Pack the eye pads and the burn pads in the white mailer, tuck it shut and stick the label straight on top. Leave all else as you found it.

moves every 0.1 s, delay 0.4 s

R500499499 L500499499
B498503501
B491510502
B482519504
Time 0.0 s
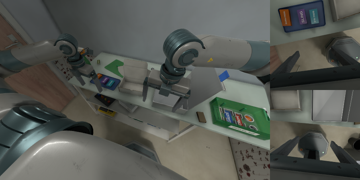C551 R528593302500600500591500460128e611539302 L431609342500600500591500460128e354554310

B474528505
B467536507
B462542509
B458546510
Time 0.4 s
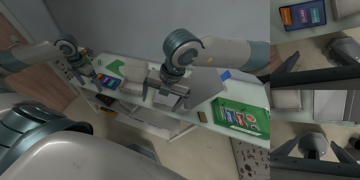C551 R527593302500600500591500460128e609539301 L430609342499600499592500460128e352554309

R501500499 B456548510
B456548509
B458546509
B462541509
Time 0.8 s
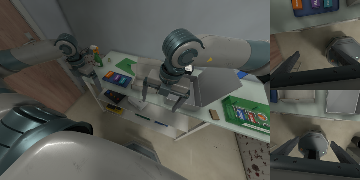C551 R527593302500600500592500460128e610539302 L431609342500600500591500460128e353554310

B468535508
B475528506
B483519504
B492509502
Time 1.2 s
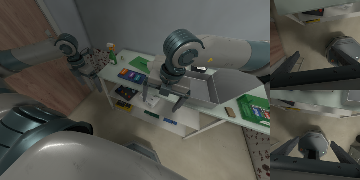C551 R528593302500600500591500460128e612539302 L431609342500600500591500460128e354555310

hold
hold
hold
hold
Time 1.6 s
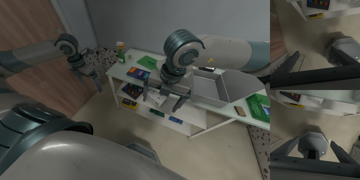C551 R528593302500600500591500460128e613539302 L432610342500600500591500460128e355555311

hold
hold
hold
L508500503501500500492
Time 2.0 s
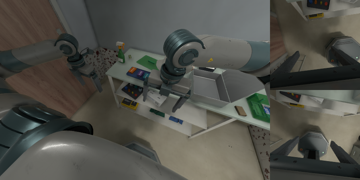C551 R528593302500600500591500460128e611539302 L431609342500600500592500460128e353554310

L518500508501500499483e523556525
L532501517502500499500e540572542
L544501524503501499492e551565551
L555501529505501499500e558547556
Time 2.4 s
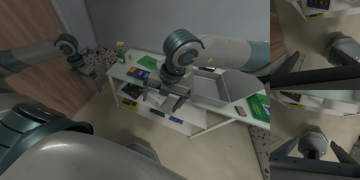C551 R528593302500600500591500460128e611539302 L432609343500600500592500460111e354556311

L562501532505501499491e558525556
L565501533506501498500e556506552
L566501535506501498492e551496548
L567501535506501497500e548489543
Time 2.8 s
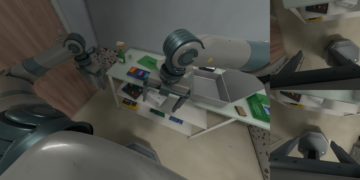C551 R528593302500600500591500460128e611539301 L445610350502600503591499459094e367576324

L567502536506501497492e547482540
L567502536506501497500e547477537
L567502536506501497491e545474534
L566502536506501497500e549479531
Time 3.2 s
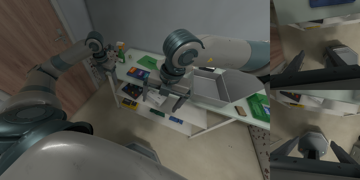C551 R527593302500600500592500460128e611539302 L465611361503600508591500459078e384577340

L566502536506501497492e554488528
L566502536505501497500
L567503535505501497492
L567503535505501496500
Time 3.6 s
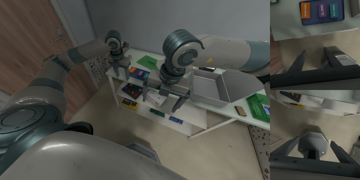C551 R527593302500600500591500460128e611539302 L483612371505599513591501458069e399570351

L567503535506501496500
L560508532506501497500
L551515528505501497500
L536521521
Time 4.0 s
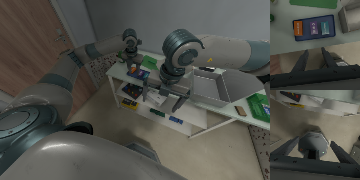C551 R527593302500600500591500460128e610539302 L504613382508598518590501457053e418570359

L521523513
L510519506
hold
hold
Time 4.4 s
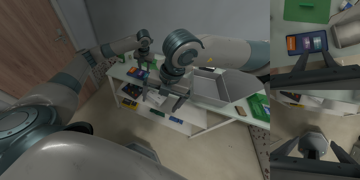C551 R527593302500600500591500460128e610539302 L521617392510597522590501456053e433572362

L500501500
hold
hold
hold
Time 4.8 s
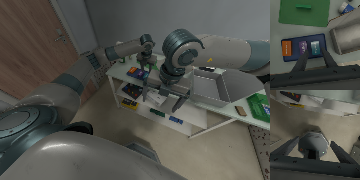C551 R527593302500600500591500460128e610539302 L523621393511597523590500456053e434574361

hold
hold
L500498498
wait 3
L502504499
L503510500
L505520501
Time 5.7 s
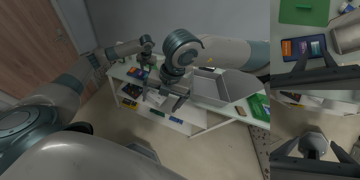C551 R527593302500600500591500460128e610539302 L523621394511597523590500456053e434574361

L505526502
L504527502
L503526501
L502520500
L501515500501501500496e501504499
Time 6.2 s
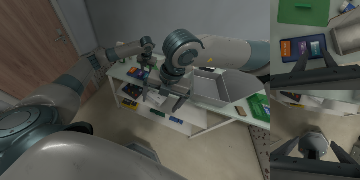C551 R527593302500600500591500460128e610539302 L524625394511597523590500456053e435577361

Le500503499
L499503500
L499500500500500500496
hold
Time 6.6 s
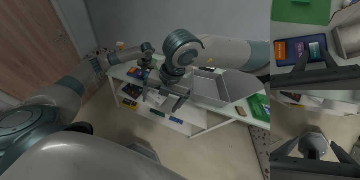C551 R527593302500600500591500460128e610539302 L525634395511597523590500455052e435581360

L500499500500500500496
L500499499
L500499499500500500496
hold
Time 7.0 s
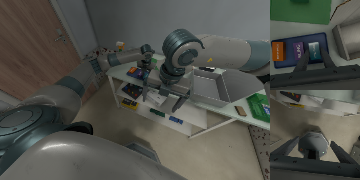C551 R527593302500600500591500460128e610539302 L524635395511597523589500455045e435581359

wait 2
L500493499500500500496
L501485499
L502473498
L506463495500499500500
L516458490
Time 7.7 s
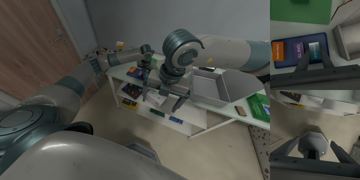C551 R527593302500600500591500460128e610539302 L524635395511597523589500455040e435581359

L528457484500497500500
L541460478500496500500e544479507
L550464474500495500500
L557470472500495501500
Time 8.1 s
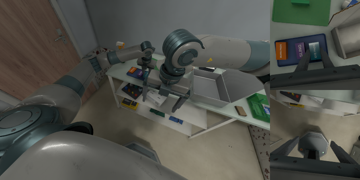C551 R527593302500600500591500460128e610539302 L525627394512597523590500455040e437577361

L560477472500495500500
L563484473501495500500
L565489474501495500500
L566494476501495500500
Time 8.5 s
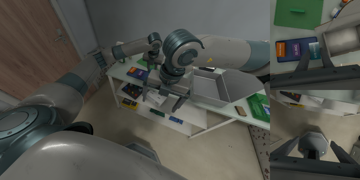C551 R527593302500600500591500460128e610539302 L537615388511597523591500459040e451571363

L566498477500495499500
L560507483501496499500e560497481
L551516491501497499500e548500482
L536531501
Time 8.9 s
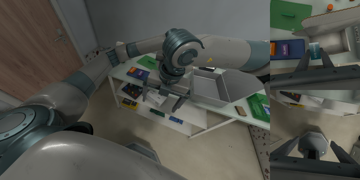C551 R527593302500600500591500460128e610539302 L560610380508597524594501465040e472568360

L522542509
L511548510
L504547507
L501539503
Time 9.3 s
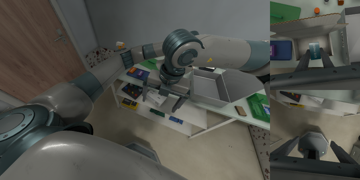C551 R527593302500600500591500460128e610539302 L575613376507597524595501469040e489567355

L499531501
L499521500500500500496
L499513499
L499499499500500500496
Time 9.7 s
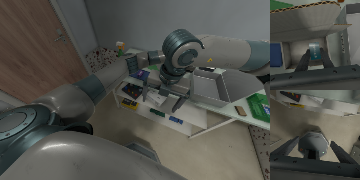C551 R527593302500600500591500460128e610539302 L580629379508597525595500469036e491575352

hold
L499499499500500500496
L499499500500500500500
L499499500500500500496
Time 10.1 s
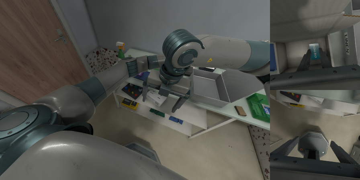C551 R527593302500600500592500460128e610539302 L580632379508596525595500469031e491577352

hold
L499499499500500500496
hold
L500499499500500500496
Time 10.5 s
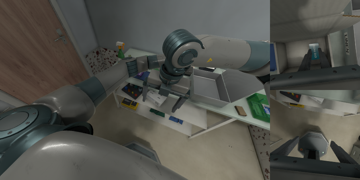C551 R527593302500600500591500460128e610539302 L580632379508596525595500469023e490577352

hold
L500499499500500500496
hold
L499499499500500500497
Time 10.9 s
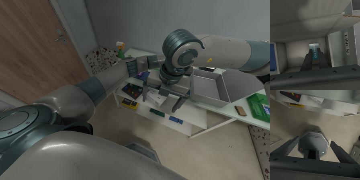C551 R527593302500600500591500460128e610539302 L580632379508597525595500469015e490577352

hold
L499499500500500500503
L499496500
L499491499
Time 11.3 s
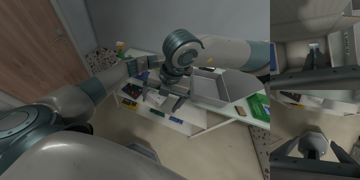C551 R527593302500600500591500460128e610539302 L580632379508597525595500469006e490577352

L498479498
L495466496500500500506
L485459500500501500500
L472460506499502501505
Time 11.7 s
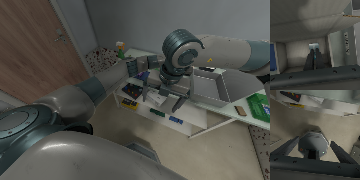C551 R527593302500600500591500460128e610539302 L580631379508597525595500469008e490576352

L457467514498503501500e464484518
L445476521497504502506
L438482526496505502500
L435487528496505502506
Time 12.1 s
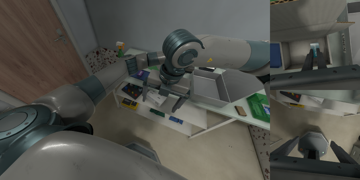C551 R527593302500600500591500460128e610539302 L576621379508597525595500468019e487572354

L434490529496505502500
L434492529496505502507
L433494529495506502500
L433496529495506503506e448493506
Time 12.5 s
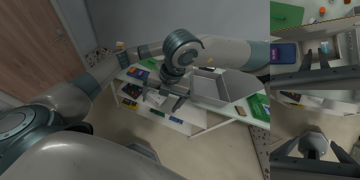C551 R527593302500600500591500460128e610539302 L561615385508597521593501464031e472569360

L433498529495506503500
L433500529496506503507
L434501529495506503500
L434502529495507502506
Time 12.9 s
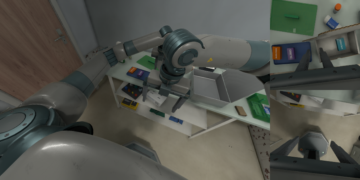C551 R527593302500600500591500460128e610539302 L541613394507598516591500459044e454568363

L434503529495507502500
L434504529496507502500
L441508526497505503500
L451514522497504502500
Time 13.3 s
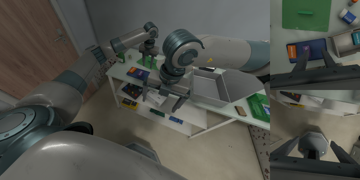C551 R527593302500600500591500460128e610539302 L517613405505599510588500452056e439566363

L467519514498503502500
L481522508
L492517503
hold
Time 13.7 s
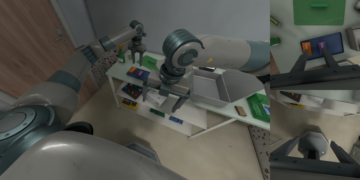C551 R527593302500600500591500460128e610539301 L500615413504600506584500447056e428566362

L499503500
hold
hold
hold
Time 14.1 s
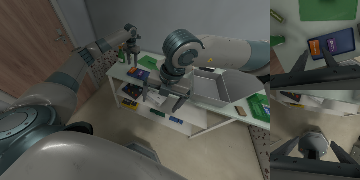C551 R527593302500600500591500460128e610539301 L494622416503600504583500445056e426569361

L501503499
L503507500
L504514501
L506519501500501500500e507506500
L506519501
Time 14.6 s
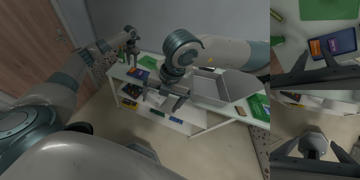C551 R527593302500600500591500460128e610539301 L494622416503600504583500445056e426569361

L505516501
hold
hold
hold
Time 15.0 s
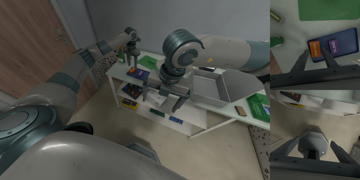C551 R527593302500600500591500460128e610539301 L495628417503600504583500444056e427571361

hold
L500500499
L500501499
L500504499
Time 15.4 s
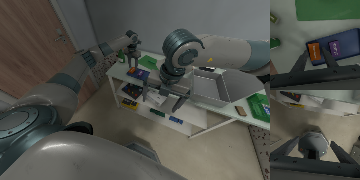C551 R527593302500600500591500460128e610539301 L496630417503600504583500444056e428572361

L501505499
L501506499
L501505499
L500504499
L500503499
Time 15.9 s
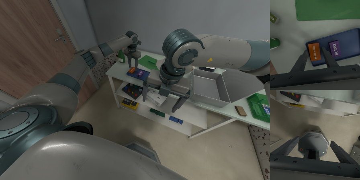C551 R527593302500600500591500460128e610539301 L495631417503600504583500444056e428572361

L500502499
L500502499
L500502499
L500502499
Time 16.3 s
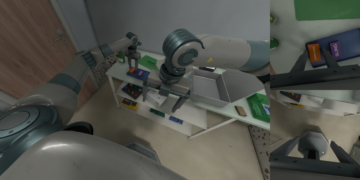C551 R527593302500600500591500460128e610539301 L496633417503600504583500444056e428573360

hold
L500501499500500500496
hold
L501499499500500500496
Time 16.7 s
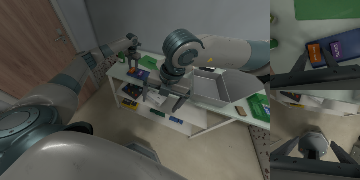C551 R527593302500600500591500460128e610539301 L496634417503600504583500444056e428574360

hold
L501499499500500500496
hold
L500499499500500500496
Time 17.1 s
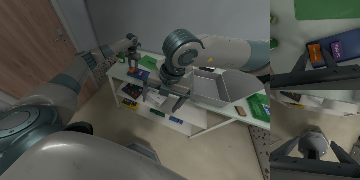C551 R527593302500600500591500460128e610539302 L495634418502600504583500444049e428574361

hold
L500498498500498499500
L500498498500495499500
L500495498500493500500
L500489499500491500500
L501484499500491500500
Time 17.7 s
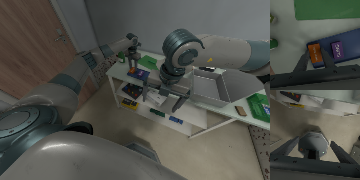C551 R527593302500600500591500460128e610539302 L496634418502600504583500444046e429573360

L501481499
L500483499500496500500
hold
L500493499
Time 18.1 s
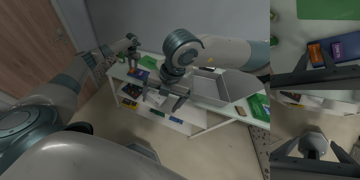C551 R527593302500600500591500460128e610539301 L495633417502600504587500450046e428573360

hold
hold
hold
hold
